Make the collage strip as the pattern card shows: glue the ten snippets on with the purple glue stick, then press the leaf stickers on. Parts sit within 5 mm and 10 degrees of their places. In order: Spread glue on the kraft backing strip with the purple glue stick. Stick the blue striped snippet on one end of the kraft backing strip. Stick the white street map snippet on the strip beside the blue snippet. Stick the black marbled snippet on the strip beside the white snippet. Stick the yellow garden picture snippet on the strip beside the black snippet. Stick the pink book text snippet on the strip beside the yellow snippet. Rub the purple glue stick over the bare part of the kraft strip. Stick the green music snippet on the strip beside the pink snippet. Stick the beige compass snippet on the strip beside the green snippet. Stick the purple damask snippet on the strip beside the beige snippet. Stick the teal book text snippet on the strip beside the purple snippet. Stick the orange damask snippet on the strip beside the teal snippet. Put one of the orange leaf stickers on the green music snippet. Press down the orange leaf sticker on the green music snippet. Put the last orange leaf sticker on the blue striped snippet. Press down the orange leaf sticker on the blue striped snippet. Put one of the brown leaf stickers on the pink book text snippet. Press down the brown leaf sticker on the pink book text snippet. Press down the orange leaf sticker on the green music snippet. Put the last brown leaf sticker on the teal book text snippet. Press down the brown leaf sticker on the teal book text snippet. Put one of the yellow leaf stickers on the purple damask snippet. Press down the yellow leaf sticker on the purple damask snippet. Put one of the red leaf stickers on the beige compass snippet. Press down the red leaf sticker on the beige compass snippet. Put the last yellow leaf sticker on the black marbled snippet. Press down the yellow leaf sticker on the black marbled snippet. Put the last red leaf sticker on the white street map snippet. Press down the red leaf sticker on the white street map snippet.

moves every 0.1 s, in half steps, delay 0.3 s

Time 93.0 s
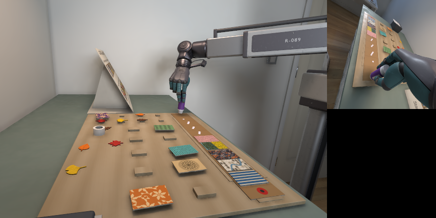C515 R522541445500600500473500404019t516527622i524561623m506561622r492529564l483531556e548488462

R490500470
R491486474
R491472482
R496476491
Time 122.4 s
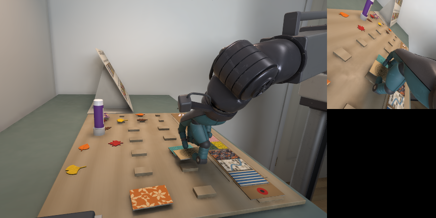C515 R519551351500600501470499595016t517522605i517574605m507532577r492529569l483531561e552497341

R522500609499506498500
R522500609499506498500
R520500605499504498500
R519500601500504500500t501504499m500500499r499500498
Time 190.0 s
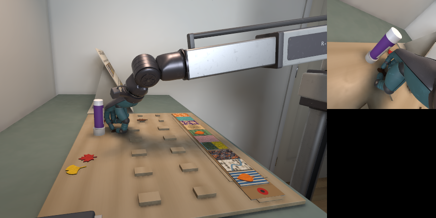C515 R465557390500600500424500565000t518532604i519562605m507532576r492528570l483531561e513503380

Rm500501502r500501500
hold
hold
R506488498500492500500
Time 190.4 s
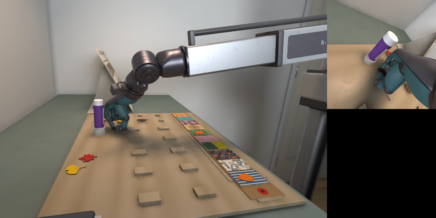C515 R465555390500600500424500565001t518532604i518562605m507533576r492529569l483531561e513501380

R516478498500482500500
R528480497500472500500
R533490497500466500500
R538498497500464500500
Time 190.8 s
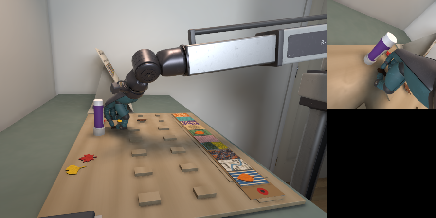C515 R466554390500600500423500563001t518532604i518562605m507534577r492530570l483531563e514500380

R538500497500462500500
R538500494500462500500
R536500495498462501500
R538500497498462501500t500502499i501495498
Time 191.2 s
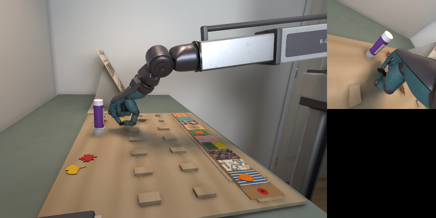C515 R473551389500600500410500544001t518532604i518562605m507534577r492530570l483531563e523498385

R538500497499462498500t500502498m500500499r499500498l501500500
R538500497499462498500t499503498i501494497m500499498r499500497l501500499
R538500497499462498500m500499497r500499496l501500498
R538500497499462498500t499503498m500499497r500499496l501500498
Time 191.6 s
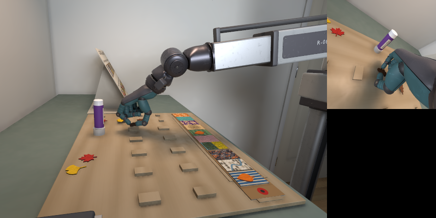C515 R482551388499600500401499515001t518532605i518562605m507534577r492530570l483531563e535497392

R536500495500460500500r500500496
R538500497500460500500m500500498l501500499
R538500497499462498500
R536500495499462498500
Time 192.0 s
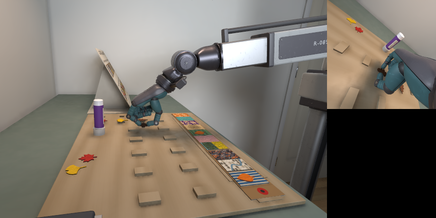C515 R490551387500600500401500487001t518532605i518562605m507533574r492529567l483531560e542497398

R536502495499462498500
R538500497499462498500
R539500495499460498500
R538500497499460498500
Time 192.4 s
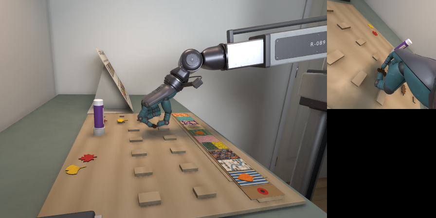C515 R498551386499600501408500460001t518532605i518562605m507533573r492529566l483531559e547497403

R538502497499462498500
R536500495499462498500
R536500495499462498500
R538500497499462498500
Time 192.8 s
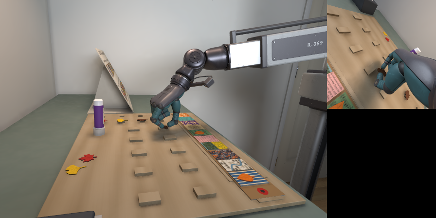C515 R506551386499600500423500436001t518532605i518562605m507533573r492529566l483531559e550497407

R538502497500462497500
R536502495500460497500
R536500495499460498500
R536500495499462498500
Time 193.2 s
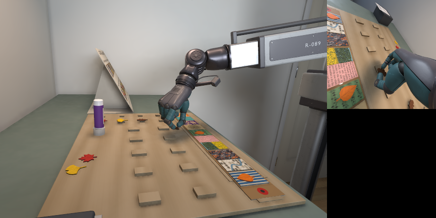C515 R513551385499600500440499420001t518532605i518562605m507533573r492529566l483531559e551497410

R538500497500462497500
R538502497500462497500
R538500497502462499500
R536500495502462499500
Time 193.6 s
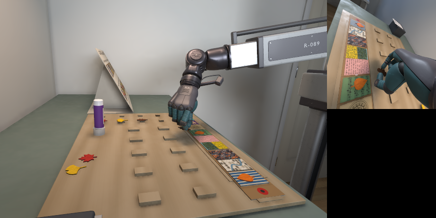C515 R522551384499600500468499405001t518532605i518562605m507533573r492529566l483531559e552497411

R536500495500460497500
R536502495499460498500
R536504495499462498500
R532510496500468497500
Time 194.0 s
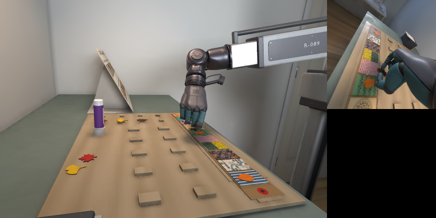C515 R530551383499600500495500400001t518532605i518562605m507533573r492529566l483531559e552496411

R523516497500476497500
R512514499502486499500t499502498i501495497
Rt499501499i501496498m500500502r499500500l501500502
Rm500500503r500500501l500500503
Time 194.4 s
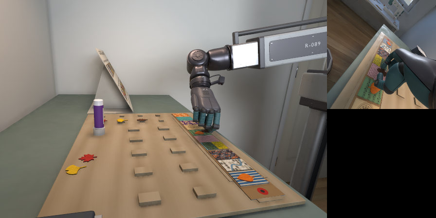C515 R537552382500600500520500402001t518532605i518562605m507533573r492529566l483531559e552498409

Rm500501504r500500502l500500504
Rr500500502
hold
hold
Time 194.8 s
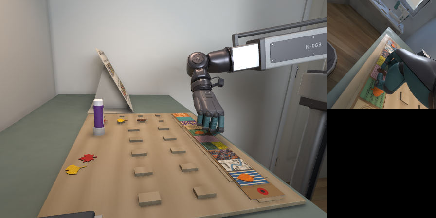C515 R538554382500600500524500403001t517532605i519562605m507533575r492529568l483531560e552498408

R500508500499506498500
R500516500499510498500
R500518500
R500514500
hold
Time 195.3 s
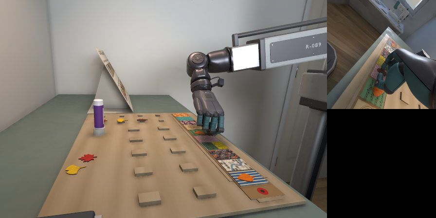C515 R539555382501600500522500402001t517532605i519562605m507534577r492529570l482531562e553500409

hold
hold
Rt500501499i500498499m500500501
Rt500501500i500501500m500500501
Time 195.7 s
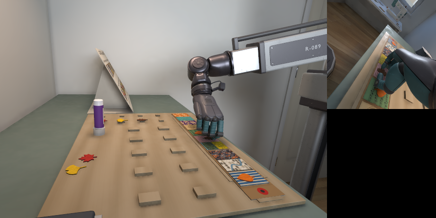C515 R539557382501600500520500402001t517532605i519562605m507534577r492529570l482531562e553501409

Rt500499500m500500499
Ri500501500m500500499
Rt500497500i499503501m500500502r500500502l500500502
Rt500494501i499506501m500501506r500501503
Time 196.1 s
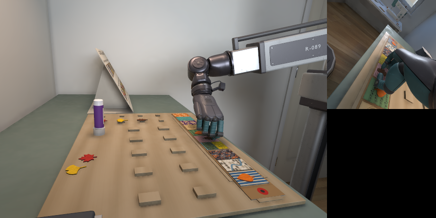C515 R539557382500600500520500402001t517532605i518562605m507534577r492529570l482531562e553501409

Rt500496500m500501503l500500502
Rt500498499i499505500m499501503r499501503l500501502
Rm499502505r499501503l500501502
Rm500501503r499501503l500501502
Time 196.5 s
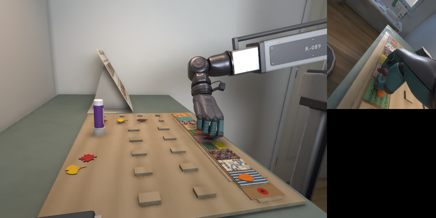C515 R539557382500600500520500402007t517528605i518566605m507534581r492530572l482531564e553501409

R497496502504500502500m500501503r500501503l500501502
R494488509510500503500m500501502r500500503l500501505
R492484519517500502500
R488488527522500503500i500499500r500500501
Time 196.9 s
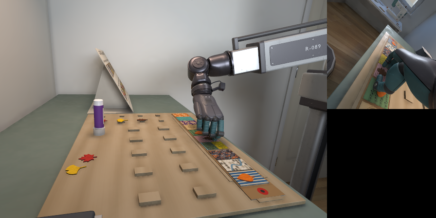C515 R539557382500600500520500402011t517527604i517570605m507536584r491531575l482532566e553501409

R490492523521500504500m500500501
R494496512
hold
hold
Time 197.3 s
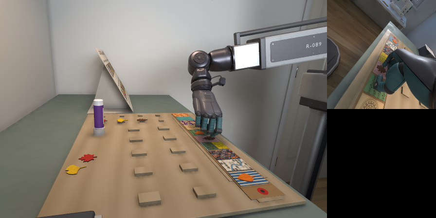C515 R537554387498599512520512403011t517527604i517570605m506536586r491531578l482532570e553496407

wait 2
R499508498
R499516496
R499518496
R499516498
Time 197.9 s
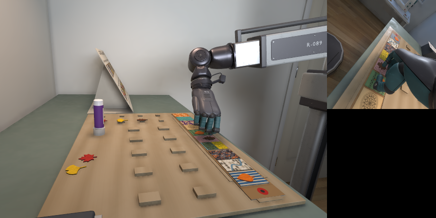C515 R537554388497599515519515403011t517527604i517569605m506536587r491531579l482532570e553496407

hold
R500510503
Ri499502503
hold
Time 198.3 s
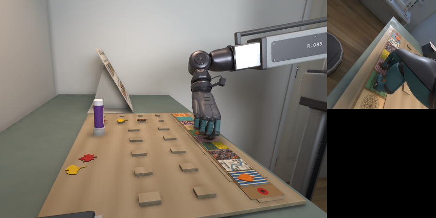C515 R537556387497599515519515403010t517527604i518567603m506536587r491531579l482532570e553498406

Ri499503504
hold
R500508503t500499500i499505504
R500500503i499505505
R498490504i499506505
R496482505499496498500
R493478508496490498500
R488484514490482497500i500499498
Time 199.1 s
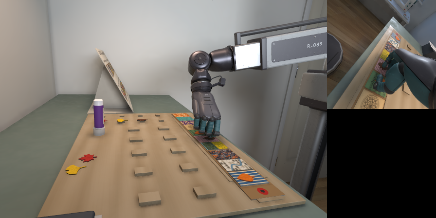C515 R537555387497599515519515403011t517526604i517569606m506536587r491531579l482532570e553497407

R485492519485478496500i500497497
R484500522484476495500
R483506520485476494500
R486516515489482496500
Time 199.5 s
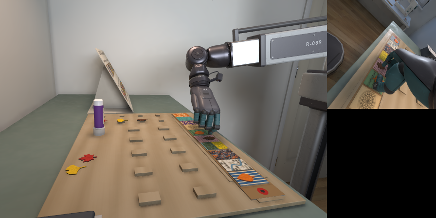C515 R535552389497600510528510405013t517526604i517572607m506536587r491531579l482532570e548495411

R492522509492488496500
R498516504
R498508501
hold
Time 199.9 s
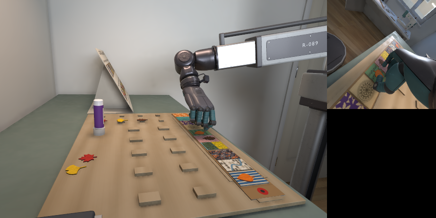C515 R533553392500600500541500409012t517526604i517570606m506536587r491531579l482532570e542498415

hold
hold
R498504501500494500500
R498508501500488500500
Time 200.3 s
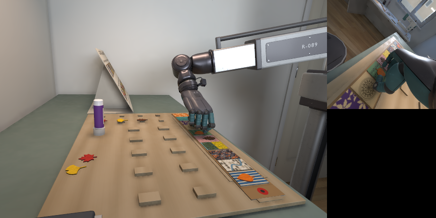C515 R533555392501600499544498410012t517526604i517570606m506536587r491531579l482532570e541501416

R499510498
R499508498
hold
hold
hold
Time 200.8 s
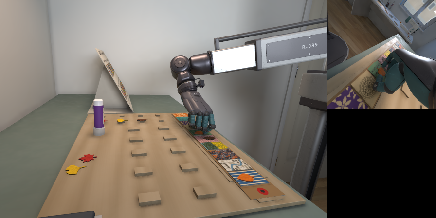C515 R533557392501600499548498412012t517526604i517570606m506536587r491531579l482532570e540502415

Rt500502500i500496499
Rt500504500i501495499
R497502500i500499500
Rt500503500
R498502501t500502500
Rt500502500
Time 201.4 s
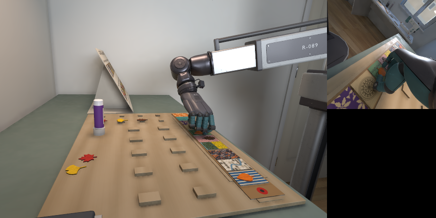C515 R533557392501600499548498412009t517528604i517569606m506536587r491531579l482532570e540502415

Rt500499500
Rt501500499i501496498m500500499r500500498l501500500
Rt501501499i501494498m500498496r500499496l501499496
hold
Rt500503499m500498496r500499496l501499496
Rm500498496r500499496l501499496
Rm500498496r500499496
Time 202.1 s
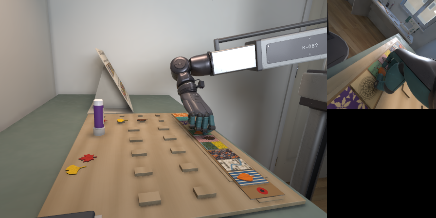C515 R533557392501600499548498412007t517529603i517569605m507535584r491531576l482532568e540502415

Rt500501500i501495498m500499496r500499496l501500496
Rm500499496r500499496
Rm500499496r500499496l501500497
Rm500500497r500499496
